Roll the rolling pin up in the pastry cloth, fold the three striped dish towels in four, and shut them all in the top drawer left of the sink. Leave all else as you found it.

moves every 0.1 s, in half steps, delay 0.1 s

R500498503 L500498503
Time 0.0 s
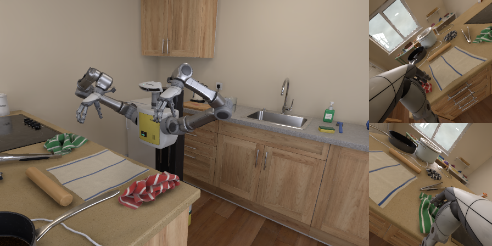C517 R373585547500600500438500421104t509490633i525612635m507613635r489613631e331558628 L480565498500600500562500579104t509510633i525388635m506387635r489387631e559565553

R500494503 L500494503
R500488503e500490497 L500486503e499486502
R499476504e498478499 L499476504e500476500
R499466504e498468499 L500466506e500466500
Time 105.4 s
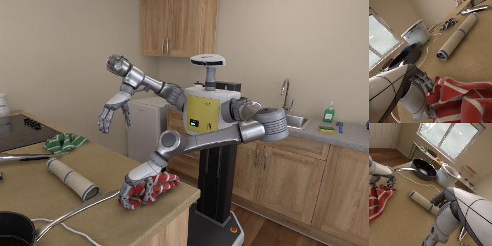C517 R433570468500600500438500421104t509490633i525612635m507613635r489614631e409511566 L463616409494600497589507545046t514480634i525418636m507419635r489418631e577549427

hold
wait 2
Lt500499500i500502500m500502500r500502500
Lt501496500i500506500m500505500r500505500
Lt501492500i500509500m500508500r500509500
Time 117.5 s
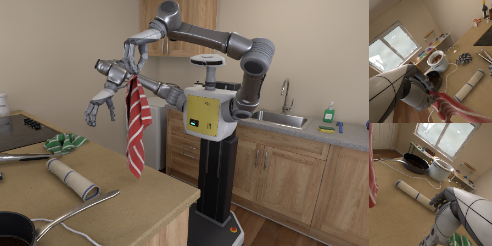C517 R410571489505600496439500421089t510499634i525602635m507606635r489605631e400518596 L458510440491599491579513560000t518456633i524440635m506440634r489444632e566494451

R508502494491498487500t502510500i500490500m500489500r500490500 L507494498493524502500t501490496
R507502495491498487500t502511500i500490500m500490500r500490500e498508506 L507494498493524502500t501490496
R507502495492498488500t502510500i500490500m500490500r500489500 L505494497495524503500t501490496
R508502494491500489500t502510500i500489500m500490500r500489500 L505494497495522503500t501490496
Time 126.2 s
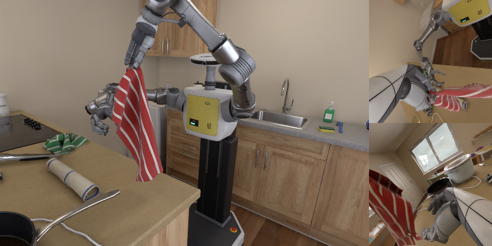C517 R428567463572539443438499422043t514521634i525580636m507580635r489581631e392550597 L459505433466589470535483408000t518455633i525440635m506441634r489444632e548505448

R511448478498522499500e536360468 Lt500490496
R510458482500518500500e532402472 Lt500490496
R510462482501516498500e512466476 Lt500490496
R510462477500518497500 Lt500490496
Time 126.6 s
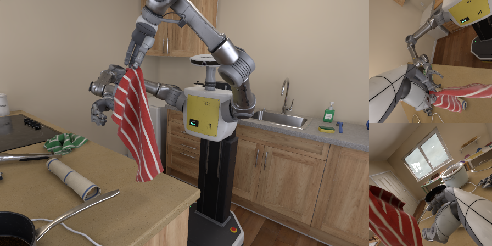C517 R429556457564536432427499432043t514521634i525580636m507580635r489581631e398524592 L460505433466589470535483408000t518455633i525440635m506441634r489444632e548505448

R509458468498518499500 Lt500490496
R513456461497518500500 Lt500490496
R517456459498518499500 Lt500490496
R517460459498516499500 Lt500490496
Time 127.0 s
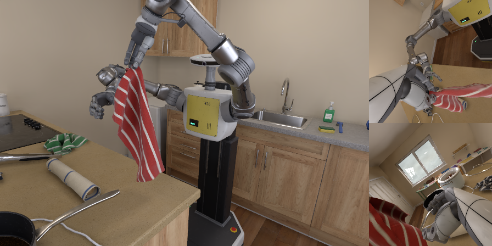C517 R430547451555534424419500441043t514521634i525580636m507580635r489581631e398524586 L459505433466589470535483408000t518455633i525440635m506441634r489444632e548505448

R518464458497516497500 Lt500490496
R517470456496516499500 Lt500490496
R516474453496516499500 Lt500490496
R513482464498514499500 Lt500490496
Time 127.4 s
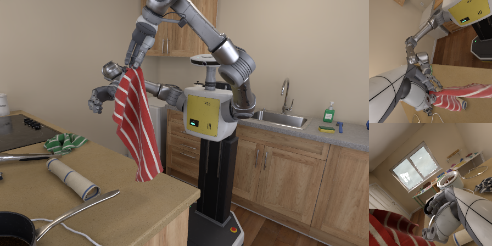C517 R433540441547532418413500451043t514521634i525580636m507580635r489581631e400523575 L459505433466589470535483408000t518455633i525440635m506441634r489444632e548505448

R510492482 Lt500490496
Lt500490496
Lt500490496
Lt500490496
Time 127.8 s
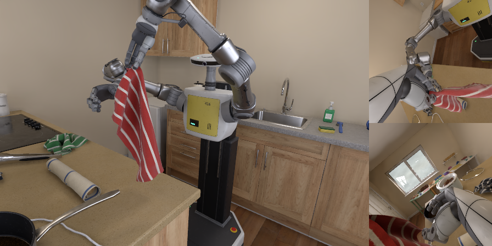C517 R434538436542531415410500456043t514521634i525580636m507580635r489581631e402523569 L460505433466589470535483408000t518455633i525440635m506441634r489444632e548505448

Lt500490496
Lt500490496
R502500501 Lt500490496
R502500501 Lt500490496
Lt500490496
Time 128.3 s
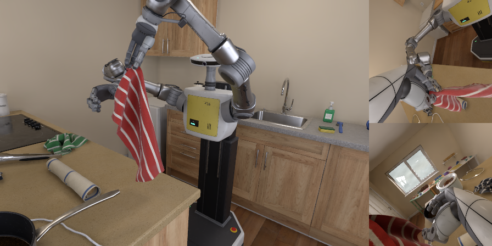C517 R434538436542531415410500456043t514521634i525580636m507580635r489581631e402523569 L459505433466589470535483408000t518455633i525440635m506441634r489444632e548505448

Lt500490496
Lt500490496
Lt500490496
Lt500490496
